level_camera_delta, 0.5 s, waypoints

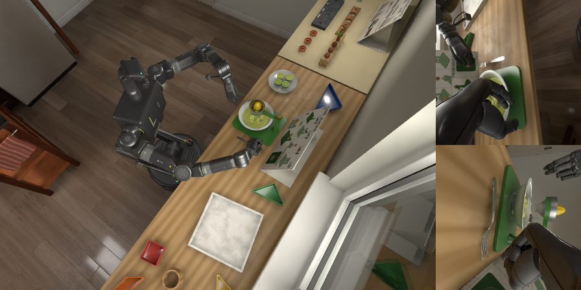R 143 1322 542, 74 67 8, -14 4 99, 0, tips 21 44 80, 18 46 124, 6 43 75, -10 40 67, -22 39 60. L 3 1253 862, 34 88 32, -8 -32 94, 26, tips 15 -26 125, 24 -67 126, 6 -67 125, -10 -40 66, -21 -39 59. Base. Camera 1387, -7 92 40, 100 8 0

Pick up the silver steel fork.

R514509498500502497500t500500500i500501501m500500500r500500499l500500500 L503499357542541493499t500500500i500500500m500500500r500500499l500500500 B500500500
